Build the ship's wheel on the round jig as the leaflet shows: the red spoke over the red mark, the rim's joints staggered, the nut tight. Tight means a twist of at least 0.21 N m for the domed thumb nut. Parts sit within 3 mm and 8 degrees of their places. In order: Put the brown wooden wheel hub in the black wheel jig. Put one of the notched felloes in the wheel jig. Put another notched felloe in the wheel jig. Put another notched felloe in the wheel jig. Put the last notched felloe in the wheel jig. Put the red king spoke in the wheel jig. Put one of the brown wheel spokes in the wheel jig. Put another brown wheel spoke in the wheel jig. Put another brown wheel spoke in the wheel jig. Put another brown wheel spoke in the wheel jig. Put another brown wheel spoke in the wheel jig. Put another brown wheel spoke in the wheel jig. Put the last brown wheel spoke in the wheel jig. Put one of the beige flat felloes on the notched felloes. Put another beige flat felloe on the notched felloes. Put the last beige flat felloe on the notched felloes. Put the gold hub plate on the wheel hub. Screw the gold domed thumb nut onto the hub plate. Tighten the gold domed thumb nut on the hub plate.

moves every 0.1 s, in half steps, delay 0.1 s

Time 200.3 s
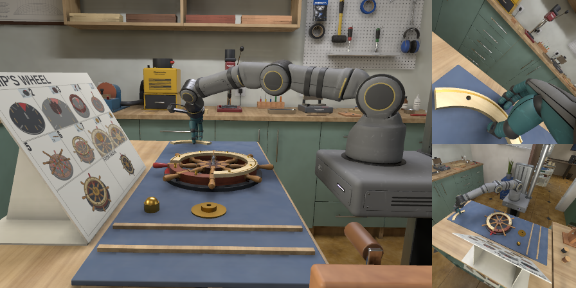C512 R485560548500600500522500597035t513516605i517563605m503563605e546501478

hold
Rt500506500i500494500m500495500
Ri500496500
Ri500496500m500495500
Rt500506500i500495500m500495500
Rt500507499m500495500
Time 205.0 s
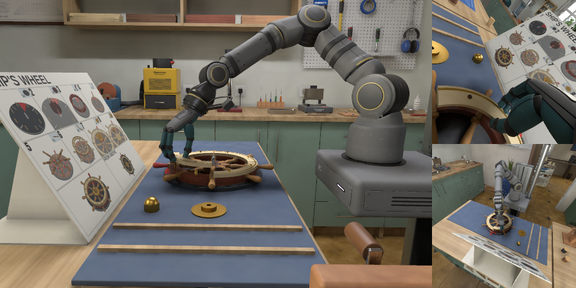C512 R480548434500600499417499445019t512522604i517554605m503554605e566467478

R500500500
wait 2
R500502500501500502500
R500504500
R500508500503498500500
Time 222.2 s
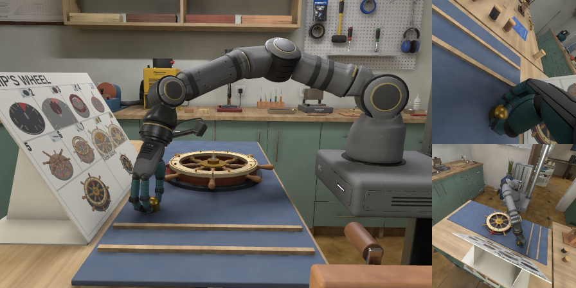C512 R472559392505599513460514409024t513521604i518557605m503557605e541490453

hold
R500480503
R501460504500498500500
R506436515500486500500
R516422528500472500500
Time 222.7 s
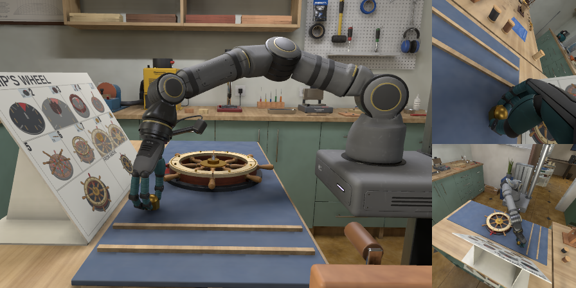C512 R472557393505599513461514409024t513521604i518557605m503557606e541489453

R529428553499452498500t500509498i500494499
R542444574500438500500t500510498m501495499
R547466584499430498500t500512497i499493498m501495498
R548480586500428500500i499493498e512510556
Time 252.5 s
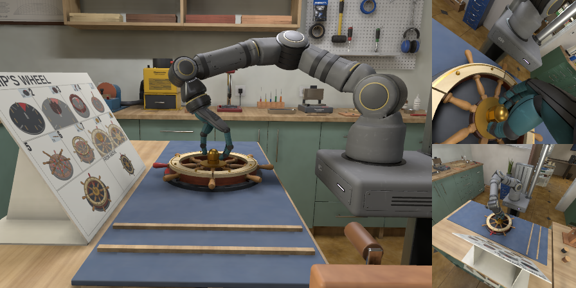C512 R501548448487599505593513466033t513517604i518562606m503563606e553482479

Rt500504500i500494500m500494500
Rt500504500i500494500m500494500
R500500500t500500499i500498499m500498499
Rt501506498i499495498m500497498
Rt501512497i499492498m501496498
R500498500501518502500t501515496i499490497m501495498e506502511
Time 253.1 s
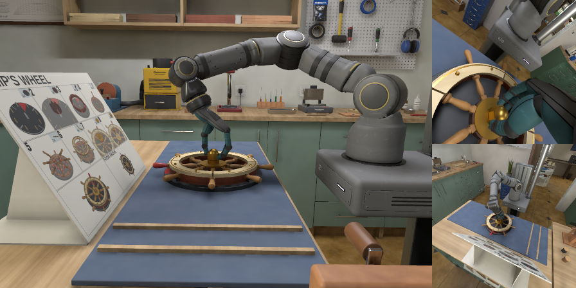C512 R501548448487599505593513466024t513520604i518557605m503558605e553482479

R499498498501562502500t501514497
R499498498501606502500m500494498
R499498498498634501500
R498498497498644501500
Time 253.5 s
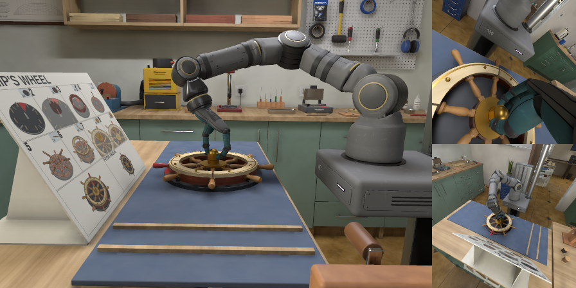C512 R501548448489599509580515442023t513521604i518557605m504558605e556481482

R496498498497646500500
R496498498497646500500
R496498501498646501500
R496498501500648500500
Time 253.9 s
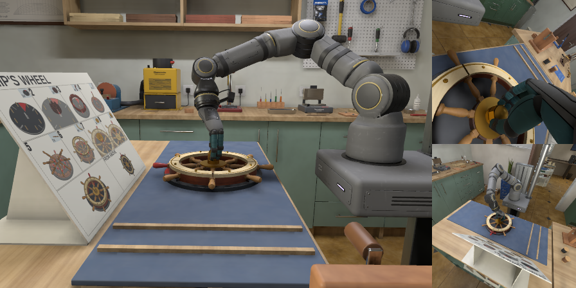C512 R501548447500599514500514401023t513521604i518557605m503557605e570469485

R496500501500648500500
R497500502498646501500
R498500504501644502500
R498500504501638502500
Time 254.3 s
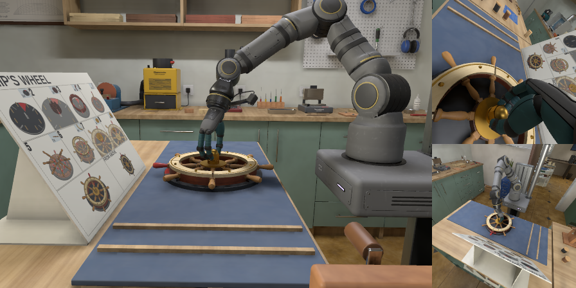C512 R501549447511599509425515435023t513521604i518557605m503557605e579455471

R498500504501624502500
R499498506500612503500
R499498506498604501500
R499498506500604500500
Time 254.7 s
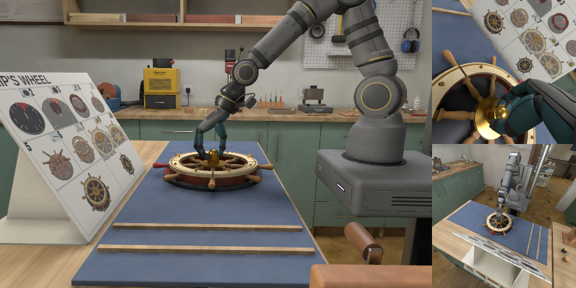C512 R501549447515599500401515501023t512521604i518557605m503557605e581449451

R499498506500606500500
R501498504503616500500
R502498506503628500500e465516469
R502498506504640499500
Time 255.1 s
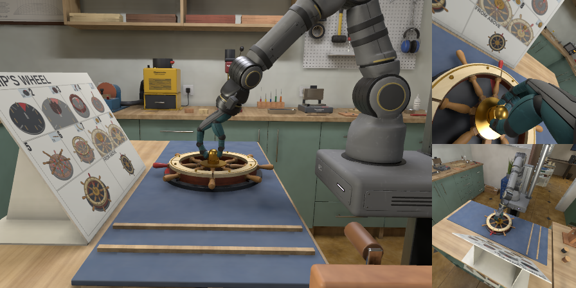C512 R501549447512599491416515552023t512522604i518557605m503557605e579449445

R502498506504644499500
R504498505503646498500
R505500504502646499500
R504500502500646500500
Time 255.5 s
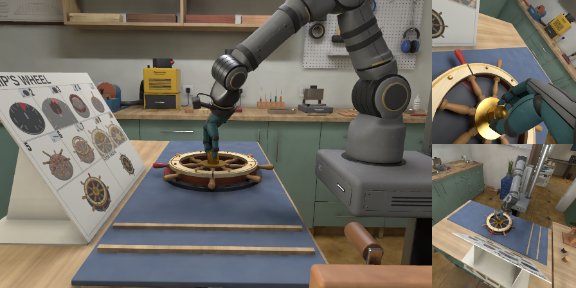C512 R500549448502599486482514597023t513521604i518557605m503557605e570453440

R506500501500646500500
R504500499500644500500
R504498499499644498500
R502498499499614498500
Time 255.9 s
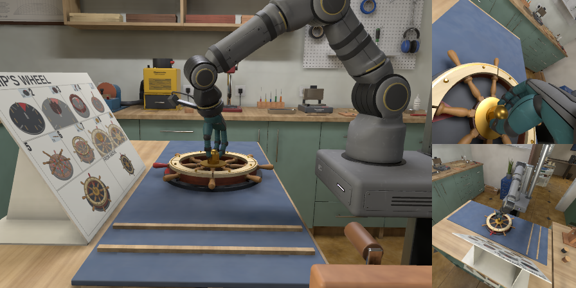C512 R501549448491599489562514577023t513521604i518557605m503557605e560461438

R502498499499568498500
R500498500500528500500
hold
hold
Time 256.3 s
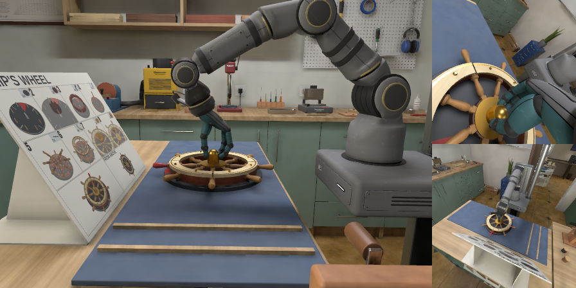C512 R501549448487599495592514536023t513521604i518557605m503557605e555466439

hold
R500498500500498500500t501510498i500493499m500496499
Rt500503500i500498500m500499500
Rt500499500i500501500m500501500
Rt500499500m500501500
Rt500498500i500502500m500502500
Rt500498500i500502500m500502500
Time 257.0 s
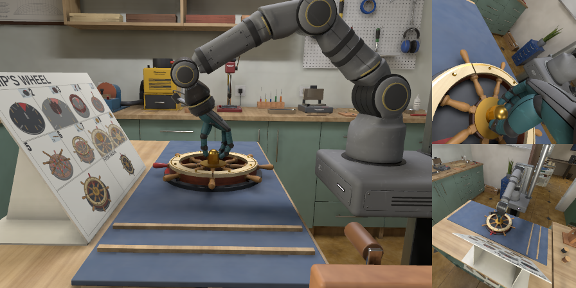C512 R501549448487599495592514537028t513519605i518559605m503560606e555466439

Rt500494500i500506500m500505500
Rt500495500
Ri499503500
hold
R501500502500490500500
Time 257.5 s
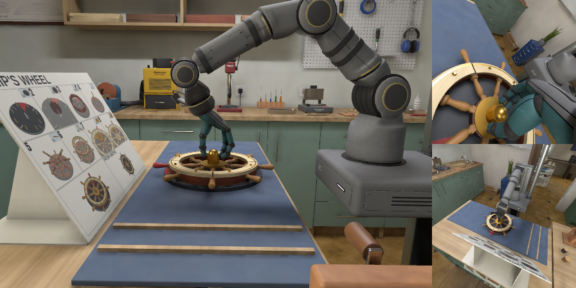C512 R501549448487599495592514537037t512514605i518564605m503564606e555466439

R500500503500452500500
R498500501500410500500
R496500501500380500500e539464496
R496498501500368500500
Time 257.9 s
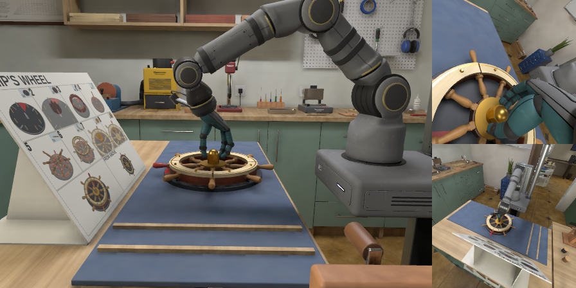C512 R501549448489599492582514556037t512514605i517564605m503564606e557464438

R497498502500366500500
R497498500500366500500
R499498498500366500500
R499498498501366502500
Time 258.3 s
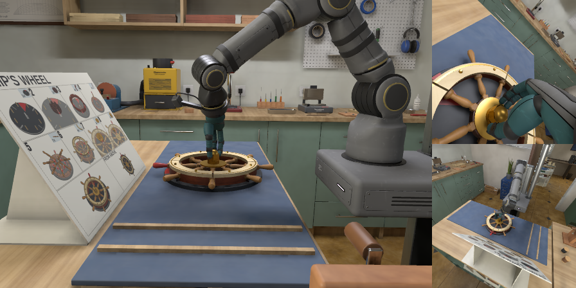C512 R501549448499599486509514599037t512514605i517564605m503564606e568455439

R499498498501366502500
R499500498500368500500
R499500498500368500500
R499500498500370500500
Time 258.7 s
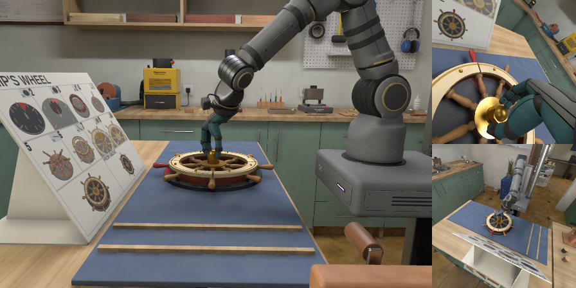C512 R501549447509599489437514576037t512514605i517564605m503564606e577450443

R500498497500378500500
R500498500498390501500
R498500501498398501500
R498500504498400501500
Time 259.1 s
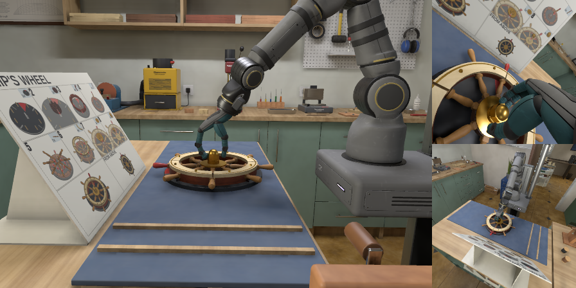C512 R501549447515599498403515517037t512514605i517564605m503564606e581449450

R498500501498398501500e495520601
R499498498497390500500
R498494497496380501500
R497494500496370501500
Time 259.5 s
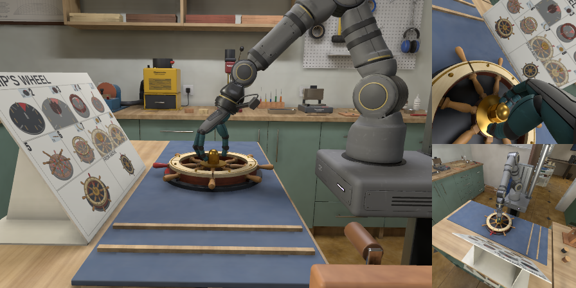C512 R502549447513599508411516457037t512514605i517564605m503564606e579453467

R498494501496366501500
R501496502496366498500
R501498502498366497500
R502500503499366498500
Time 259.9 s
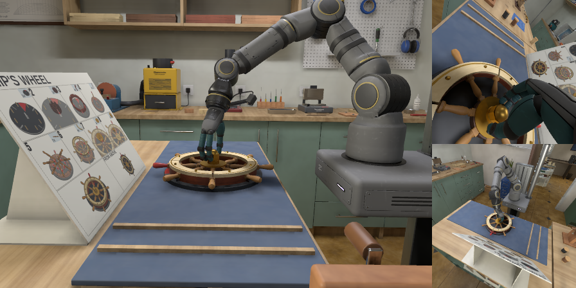C512 R501549447504599514467515407037t512514605i517564605m503564606e572466483

R502500503499370498500
R502500503499402498500
hold
R500500500500480500500
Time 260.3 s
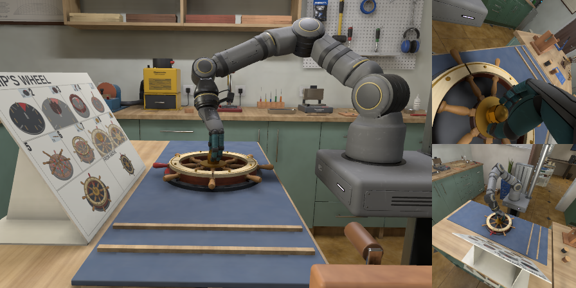C512 R501549448495599513530514406037t512514605i517564605m503564606e564474485

hold
hold
hold
Rt500506500i500495500m500494500
hold
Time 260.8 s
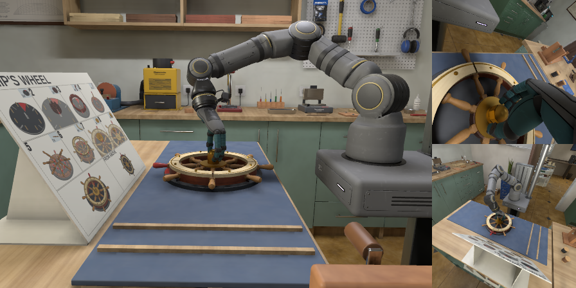C512 R501549448494599513538514409037t512514605i517564605m503564606e563475485

Rt500506500i500495500m500494500
Rt500505500i500494500m500494500
Rt500504500i500494500m500499499
Rt500503499i500498499m500498498
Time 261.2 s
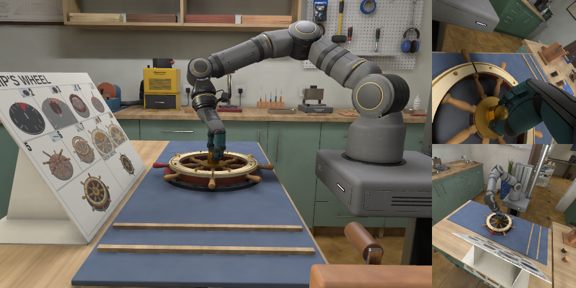C512 R502549448494599513538514408025t513520605i517558606m503558606e563475485

Rt501511497i500493498m501495498
Rt501517495i500490497m501493498
R500498500500514500500t501515496
R500498500500548500500t501515496i499489497m500493498
R500498500500584500500i499489497
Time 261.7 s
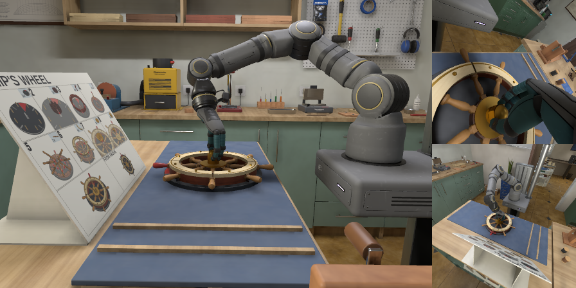C512 R501549448495599513534514407023t513522604i518557605m504557605e563475485

R498498501500606500500t502516495
R497498500500614500500t503518495i500488497m500493498e557444486
R497498500500616500500t504520494i500487496m501492498
R497498500500610500500t504522492i499485495m501491497
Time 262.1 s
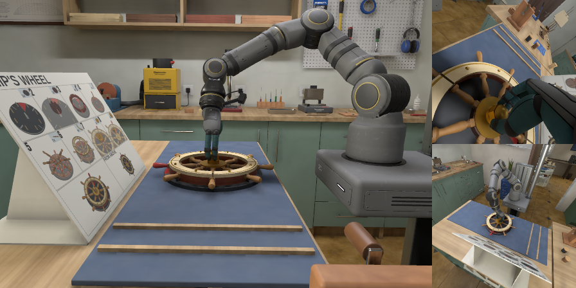C512 R501549447503599514476514404022t512522604i518557605m503557605e571467484

R498498501500592500500
R498498501498574501500
R498498501498564501500
R498498501500560500500
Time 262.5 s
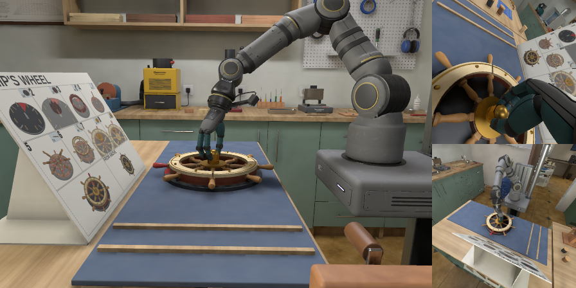C512 R501549447510599510431514429022t512522604i518557605m503557605e578458477

R498498501500560500500
R498498501500560500500
R498500501500560500500
R498500501502558499500
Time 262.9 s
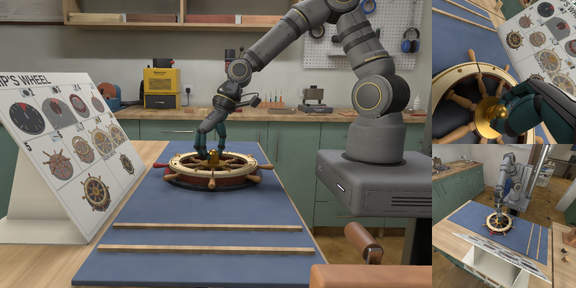C512 R501549447512599506410514458022t512522604i518557605m503557605e580453467

R498498501502558499500
R498498501500558500500
R498498501500560500500
R498498501500560500500
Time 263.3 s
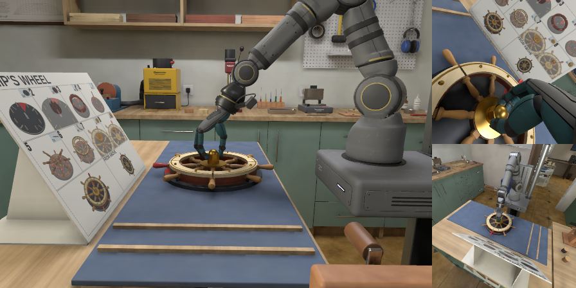C512 R501549447514599501401514494022t512522604i518557605m503557605e581449454

R498498501500560500500
R498498501500560500500
R500498503500560500500
R498498501500560500500
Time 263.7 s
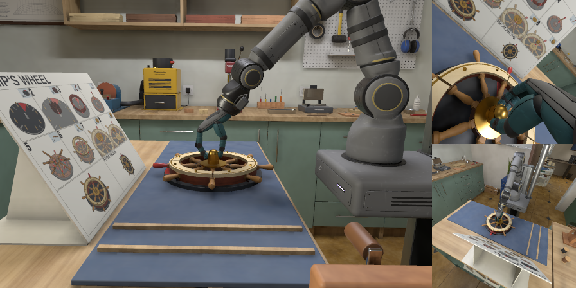C512 R501549447513599496405514529022t512522604i518557605m503557605e581449447

R500498503500560500500
R500498503500560500500
R500498503500560500500
R500498503500560500500
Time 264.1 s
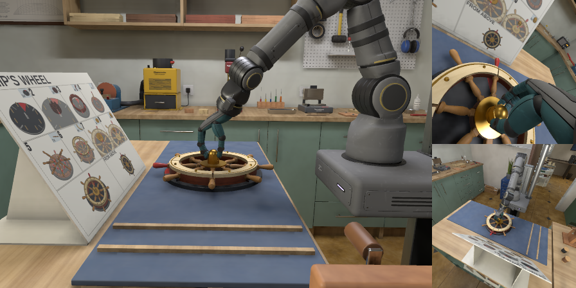C512 R501549448511599492421514560022t512522604i518557605m503557605e579449443

R500498503500560500500t505522492
R500498503500558500500
R500498503500558500500
R500498503499560498500
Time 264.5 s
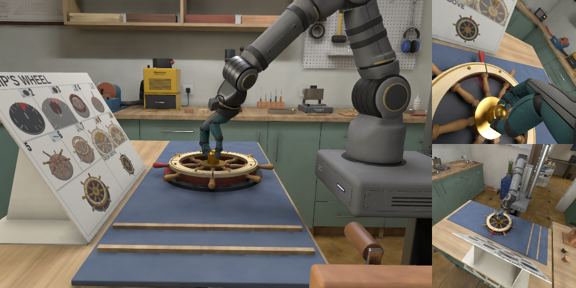C512 R501549448508599489442514580022t512522604i518556605m504557605e577450441

R500498503499560498500
R500498503499556498500
R501500504500544500500t511523492i499487496
R501500502500490500500
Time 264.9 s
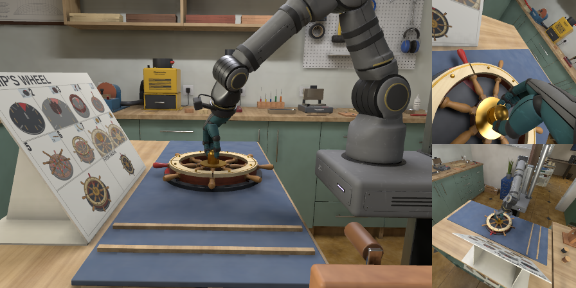C512 R500549448504599487472514595021t507522604i518555605m504557605e572453439

hold
Rt514523492
hold
hold
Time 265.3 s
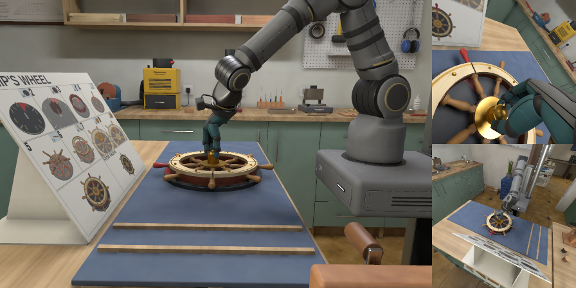C512 R501549448505599487464514592021t510522604i519555605m504556605e573452439

R498498501500512500500
R498500501500524500500
R498500501500532500500
R498500501499532498500t513524492m499493498
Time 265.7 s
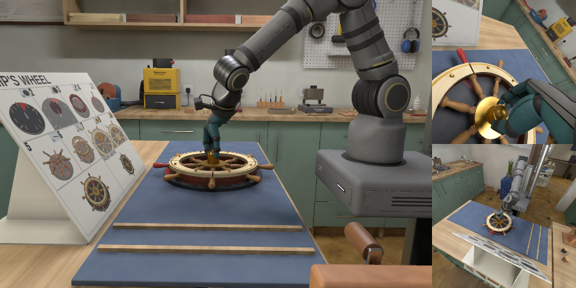C512 R501549448504599487471513595021t509522604i519555605m504556605e573453439

R498500501499524498500
hold
Rt515524491
hold
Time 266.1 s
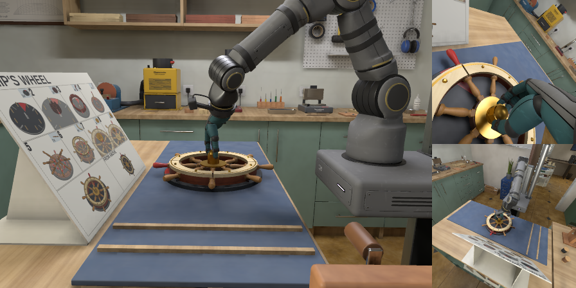C512 R501549448502599486482514597021t509522604i519555605m503556605e571454438

hold
Rt508512497i498493498m500496499
Rt499500500i500499500m500499500
Rt500499500i500501500m500501500
Rt501499500i500502500m500502500
R500500500t502499500i500502500m500503500
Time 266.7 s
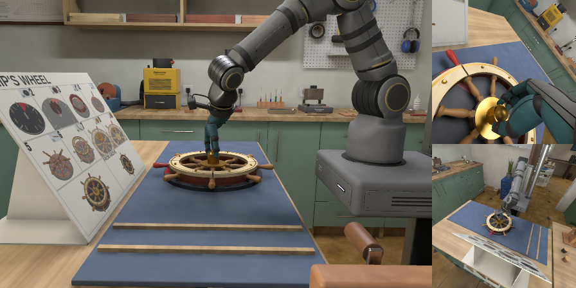C512 R500549448502599486482514597024t507520604i519557605m502557606e570454438

Rt502498500i500503500m500503500
Rt503491500i500509500m500508500
Rt504486500i499513500m501512500
Rt503485500i499515500m501514499
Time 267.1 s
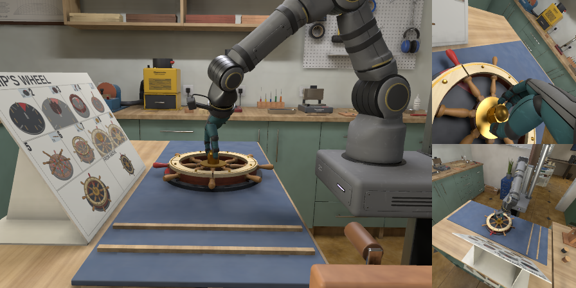C512 R501549448502599486483514598041t511512604i519566605m502566606e570454438

Rt502490500i499510500
Rm500505500
Rm500502500
hold
hold
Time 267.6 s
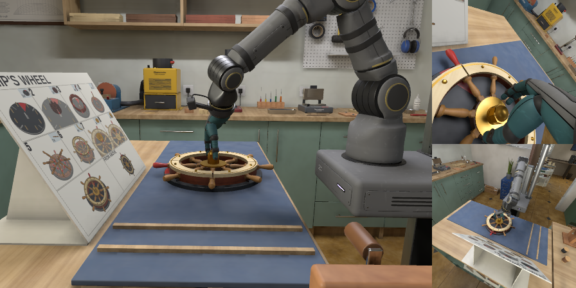C512 R501549448503599486483514598060t513502604i518576605m503576605e570454438

R500492503t500501500
R500482503
R500460503
R500436500
R500412500
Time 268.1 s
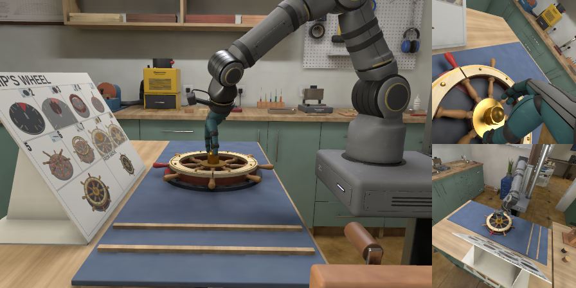C512 R501543448502599486483514598060t513503604i518576605m503576605e573452439

R500400500
R500404503
R500420503
R500444503
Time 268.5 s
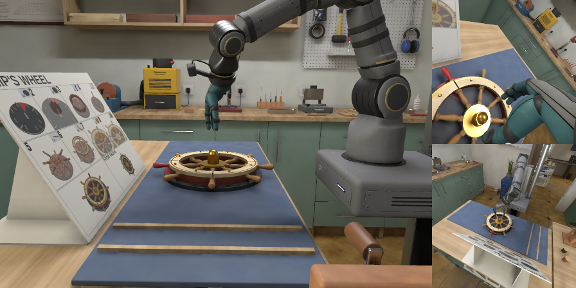C512 R501528448502599486483514598060t513503604i518576605m503576605e579449440

hold
R500488500
hold
hold
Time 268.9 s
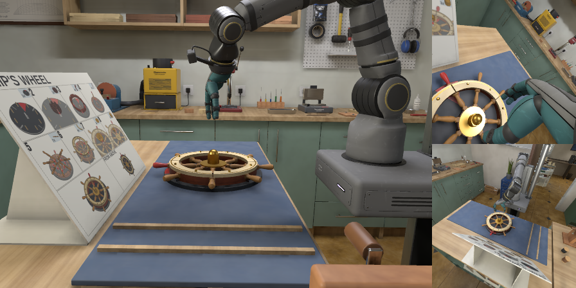C512 R501524448502599486483514598060t513503604i518576605m503576605e580449441

hold
hold
hold
hold
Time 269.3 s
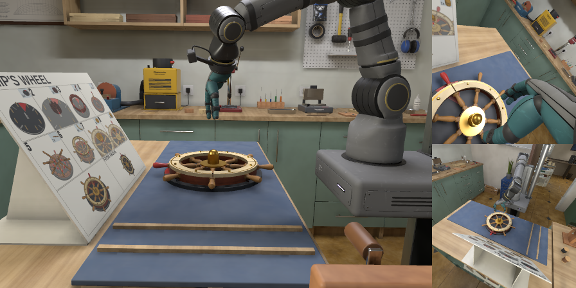C512 R501524448503599486483514598060t513503604i518576605m503576605e580449441

hold
hold
hold
hold
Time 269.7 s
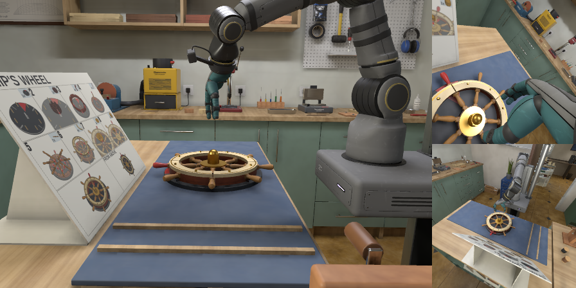C512 R501524448503599486483514598060t513503604i518576605m503576605e580449441

done
